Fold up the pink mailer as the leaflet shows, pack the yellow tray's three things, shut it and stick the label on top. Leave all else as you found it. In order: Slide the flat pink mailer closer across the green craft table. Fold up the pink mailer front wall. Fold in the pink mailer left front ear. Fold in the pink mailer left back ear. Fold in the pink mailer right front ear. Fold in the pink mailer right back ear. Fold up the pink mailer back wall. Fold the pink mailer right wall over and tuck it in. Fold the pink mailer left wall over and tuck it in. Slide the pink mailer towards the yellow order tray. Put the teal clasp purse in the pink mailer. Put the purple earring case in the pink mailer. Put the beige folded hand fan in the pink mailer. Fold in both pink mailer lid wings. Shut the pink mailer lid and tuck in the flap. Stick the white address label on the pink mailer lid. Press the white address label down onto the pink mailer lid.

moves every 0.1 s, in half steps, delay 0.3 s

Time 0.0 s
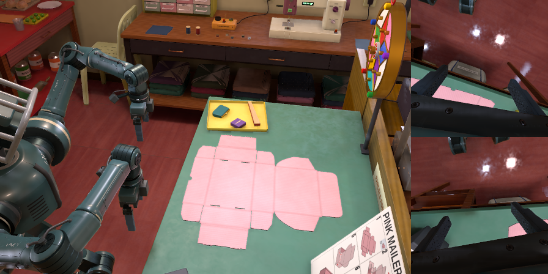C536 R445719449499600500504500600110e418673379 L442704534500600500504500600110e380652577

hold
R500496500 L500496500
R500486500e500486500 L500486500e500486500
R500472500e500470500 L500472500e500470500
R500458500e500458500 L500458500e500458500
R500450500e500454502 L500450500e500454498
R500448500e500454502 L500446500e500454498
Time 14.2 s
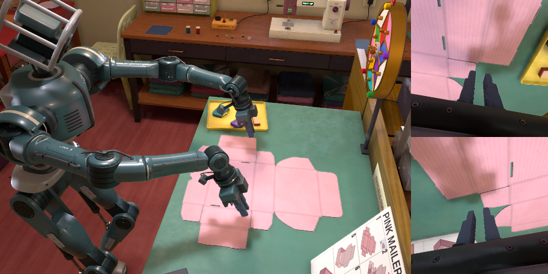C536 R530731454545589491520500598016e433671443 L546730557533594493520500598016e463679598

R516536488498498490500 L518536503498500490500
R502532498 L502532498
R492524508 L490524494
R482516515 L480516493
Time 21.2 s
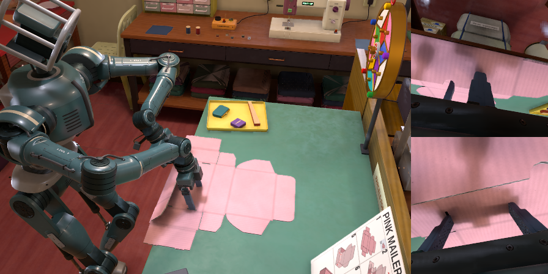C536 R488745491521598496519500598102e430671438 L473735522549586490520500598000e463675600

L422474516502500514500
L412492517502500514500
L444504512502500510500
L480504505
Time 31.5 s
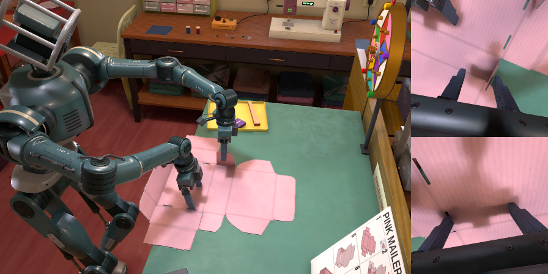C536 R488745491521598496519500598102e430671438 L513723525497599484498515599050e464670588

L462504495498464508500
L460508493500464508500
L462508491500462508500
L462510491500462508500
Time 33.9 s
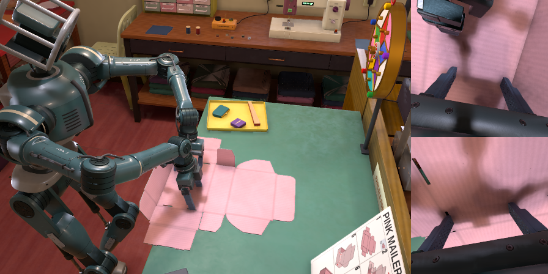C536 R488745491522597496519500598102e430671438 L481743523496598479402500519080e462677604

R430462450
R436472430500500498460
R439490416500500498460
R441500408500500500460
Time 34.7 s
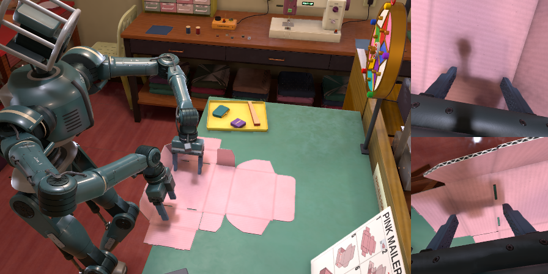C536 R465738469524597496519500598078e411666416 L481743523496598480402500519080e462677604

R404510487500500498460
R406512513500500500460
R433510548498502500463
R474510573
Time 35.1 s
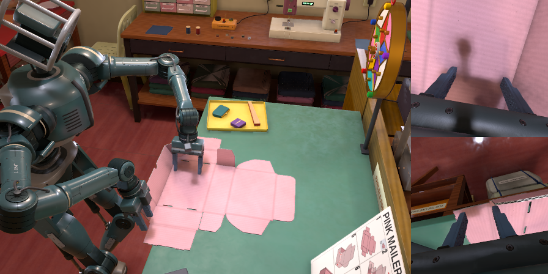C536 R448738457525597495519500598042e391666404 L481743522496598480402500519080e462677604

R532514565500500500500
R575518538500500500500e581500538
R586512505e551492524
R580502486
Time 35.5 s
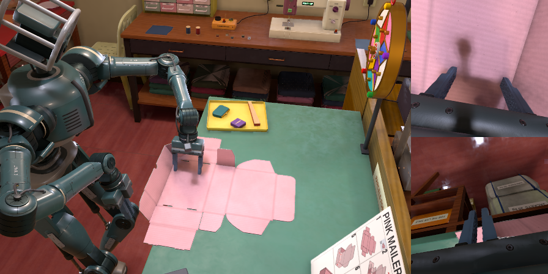C536 R438740469527596494520500598001e394668406 L481743522496598480402500519080e462677604

R574490490
R572482510
R569478538
R558482558
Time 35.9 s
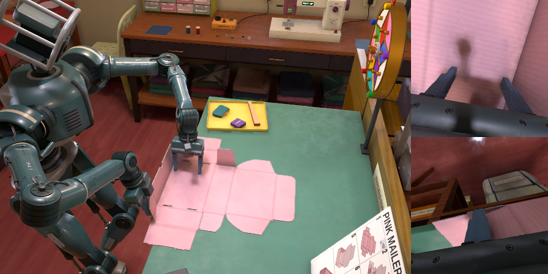C536 R452741469526596494520500598000e402667410 L481743522496598480402500519080e462677604

R536494567
R518504567
R498512564
R484518559e533502537
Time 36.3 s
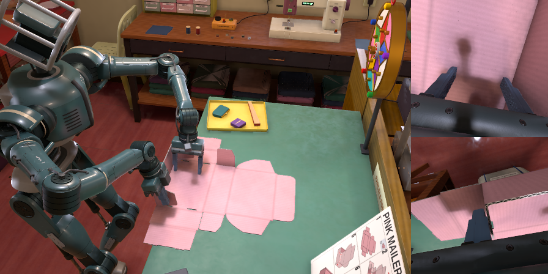C536 R465737478527596494520500598000e412666417 L481743522496598480402500519080e462677604

R477520545
R479518529
R486514514
R498506500
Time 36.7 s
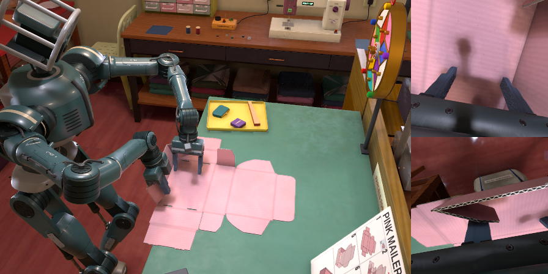C536 R462739493527596494520500598000e423666428 L481743522496598480402500519080e462677604

R521494475500500500500
R540482449
R534484431
R514492422
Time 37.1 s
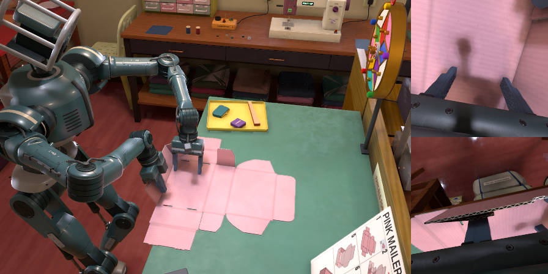C536 R462740493527596494520500598000e423667427 L481743522496598480402500519080e462677604

R488504420
R470512427
R477512455
hold
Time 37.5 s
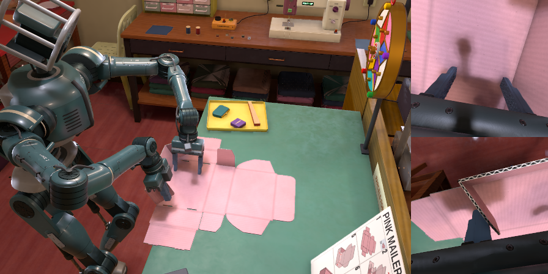C536 R465737479527596494520500598000e416665420 L481743522496598480402500519080e462677604

R504504498500500502500
hold
R504504498
hold
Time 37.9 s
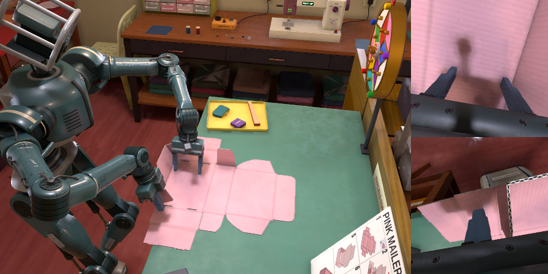C536 R461738471528596494520500598000e407666413 L481743522496598480402500519080e462677604

hold
R506506498
R508508498
hold
R506504500
hold
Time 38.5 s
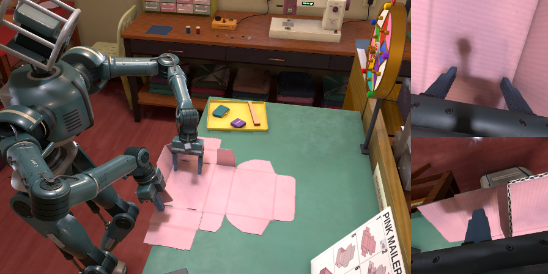C536 R461739471527596494520500598000e407666413 L481743522496598480402500519080e462677604

hold
R535500469504500508500
R566496442508500514540
R588496447511498518540
R599498467509498518540
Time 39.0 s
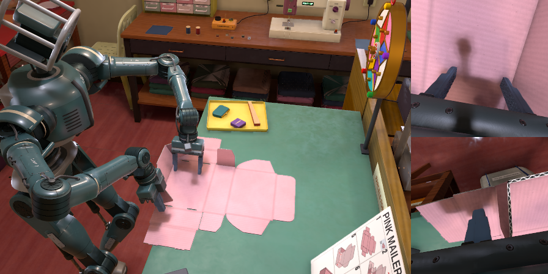C536 R462739471526596495519500598000e407666413 L481743522496598480402500519080e462677604

R605502479509500518540
R603504481508500516500
R591516481508500516500
R584526483506498514500
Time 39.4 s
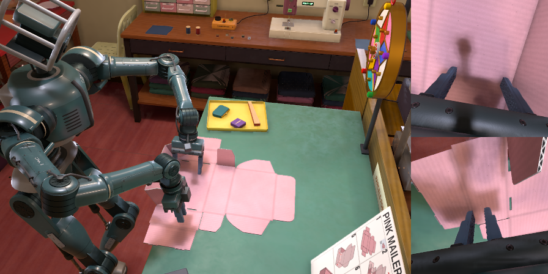C536 R481738461514599501519496598024e412667416 L481743522496598480402500519080e462677604

R564532488504498510500
R534530495
R512526498
R504524498
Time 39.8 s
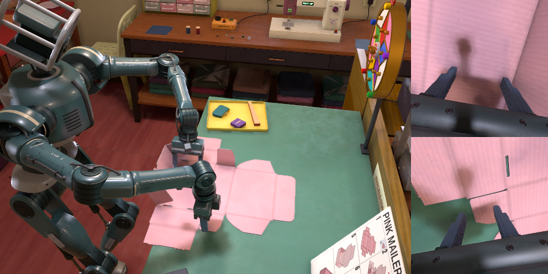C536 R499741458503600508519492598050e425672431 L481743522496598480402500519080e462677604

R504522500
R504516500
hold
hold
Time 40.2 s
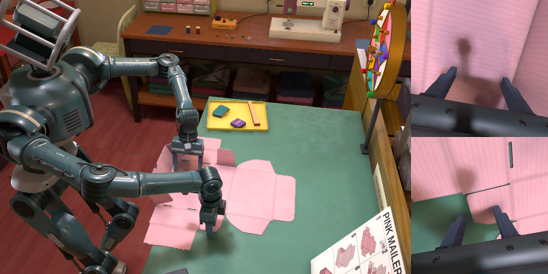C536 R501745457502600508519492598050e429675436 L481743522496598480402500519080e462677604

R506510508
R509508518
R509506524
R509504520
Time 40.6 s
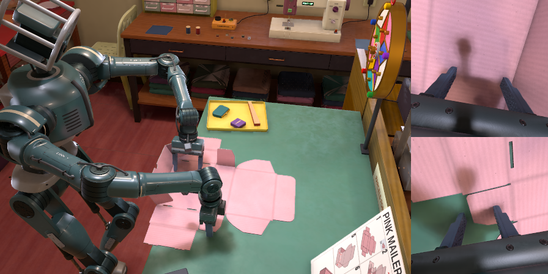C536 R501746457502600507520493598051e429676437 L481743522496598480402500519080e462677604

R506496512
R506486512
R506474514
R509464520
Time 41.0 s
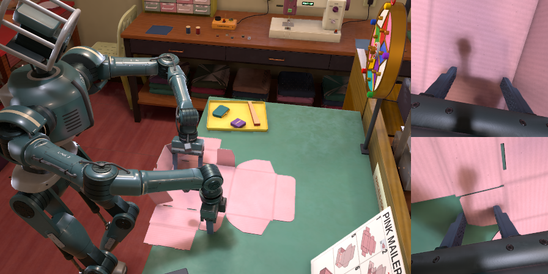C536 R501745460502600506520493598051e430676438 L481743522496598480402500519080e462677604

R509458530e506472508 Le498518500
R511456538504500500500
R513462550508500500500
R514470560514498500500
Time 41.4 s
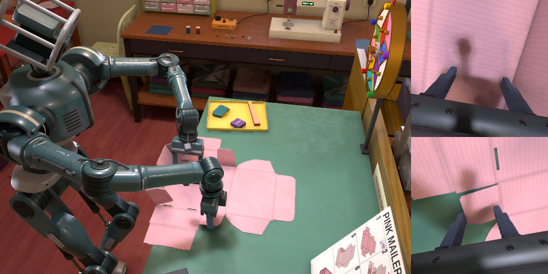C536 R502737462502600506520494598051e430671438 L481743522496598480402500519080e462677604

R516484570520498497500
R518502575524498497500
R518522577528500497500
R518542573526500497500
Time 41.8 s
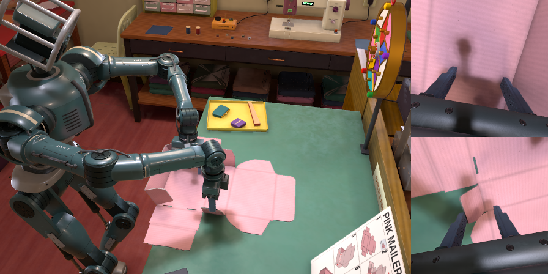C536 R504728470503599511520489597051e431667441 L481743522496598480402500519080e462677604

R514560562522500497500
R511570546516500500500
R513556534512500498500
R511546524
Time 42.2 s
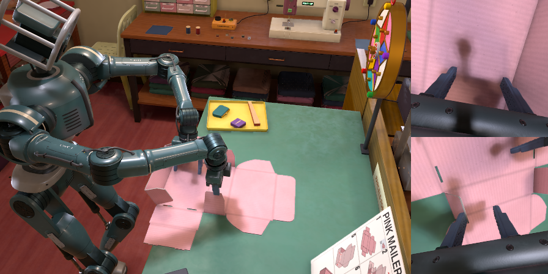C536 R507729487506596528519472594050e434670445 L481743522495598479402500519080e462677604

R506534510
R504516502
R502484486492500502500
R497460470484500504500
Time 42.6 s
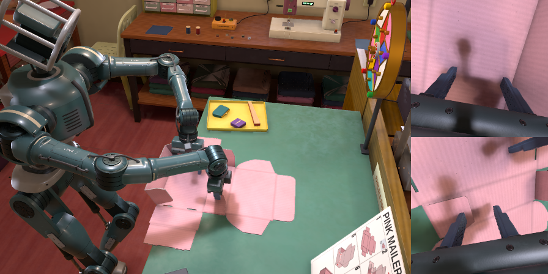C536 R508740493507594534519466592050e435678449 L481743522496598480402500519080e462677604

R495456450476500505500
R492468440474500507500
R497484460482500505500
R502496484
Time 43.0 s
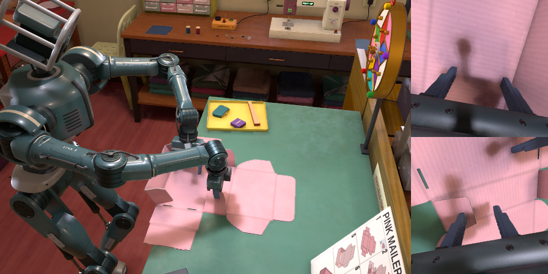C536 R507735489506596526519474595050e435675449 L481743522496598480402500519080e462677604

hold
R506506498500500502500
hold
R504506500
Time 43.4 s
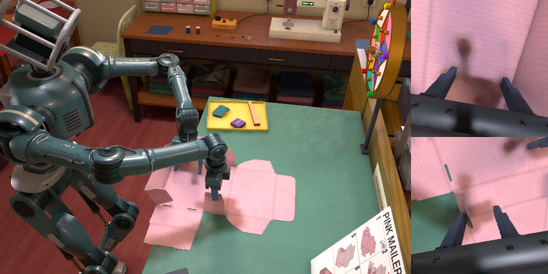C536 R506731482504599515519484597050e434670447 L481743522496598480402500519080e462677604

hold
hold
R511508480494502494464
R517510459486502488500
R519510451484502486500
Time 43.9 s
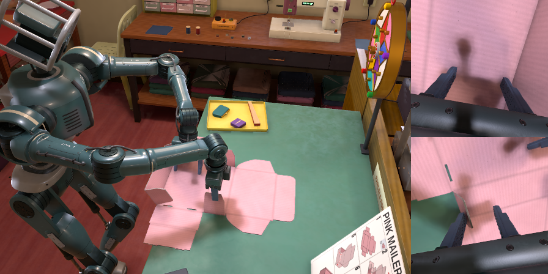C536 R506731482503599515519484597050e434670447 L481743522496598480402500519080e462677604

R523512453484502484500
R539524461481502479500
R551532470481502477500
R538526485488500484500
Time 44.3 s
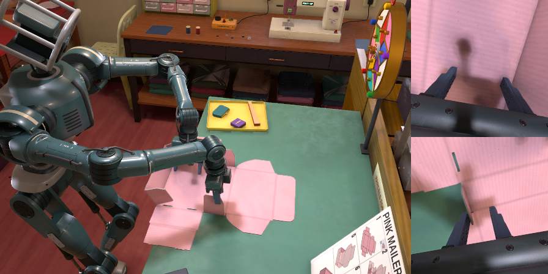C536 R508732476511599507519491598032e433669444 L481743522496598480402500519080e462677604

R516512496
hold
R504504498500500500486
hold
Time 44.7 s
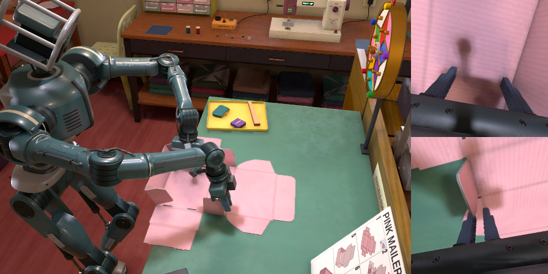C536 R515736470525597495519500598014e433670445 L481743522496598480402500519080e462677604

hold
hold
hold
R492504502e496486492
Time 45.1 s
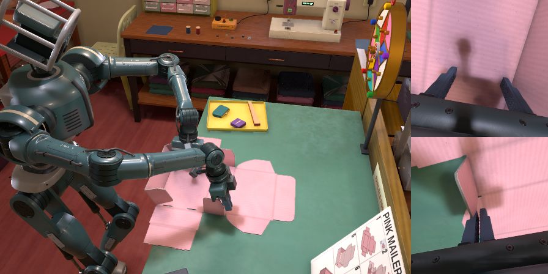C536 R515736469526596495520500598000e433670444 L481743522496598480402500519080e462677604

R480500505e489484478
R472484505e485480470
R466474507e481474469
R456472511
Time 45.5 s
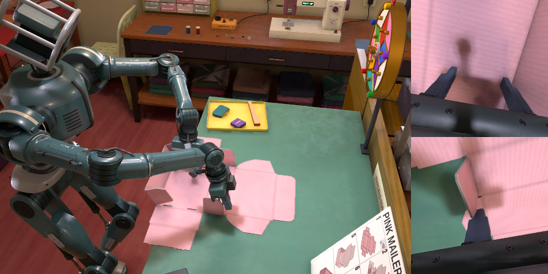C536 R514736470526596495519500598000e433669444 L481743522496598480402500519080e462677604

R446476514
R436490514
R434502514
R436514514
